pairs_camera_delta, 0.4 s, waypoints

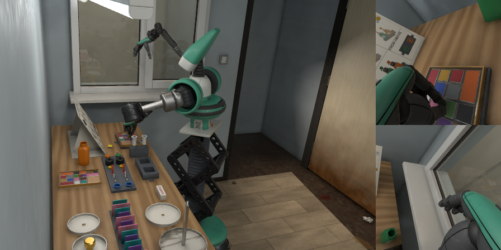R -311 -471 2267, -9 93 36, -94 -20 29, 96, tips 15 -12 123, 21 106 124, 4 106 125, -12 107 121, -28 104 102. L -381 62 2205, -11 92 38, 88 27 -39, 0, tips 13 -41 124, 18 -52 125, 6 -44 69, -10 -40 61, -21 -40 55. Base. Camera 933, 9 -93 -36

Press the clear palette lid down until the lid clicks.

R: position x=-2 y=+0 z=+1 rotation rx=+0.0 ry=+0.0 rz=-0.1 thumb thumb_x=+0 thumb_y=+0 thumb_z=+0 ring ring_x=+0 ring_y=+0 ring_z=+0 little little_x=+0 little_y=+0 little_z=+0 | L: position x=-3 y=+14 z=+4 rotation rx=-0.3 ry=-0.2 rz=-0.1 thumb thumb_x=+2 thumb_y=-7 thumb_z=-3 index index_x=+0 index_y=+6 index_z=-2 middle middle_x=+0 middle_y=-1 middle_z=-4 ring ring_x=+0 ring_y=-1 ring_z=-3 little little_x=+0 little_y=-1 little_z=-3 | base forward=+0 left=+0 turn_left=+0.0
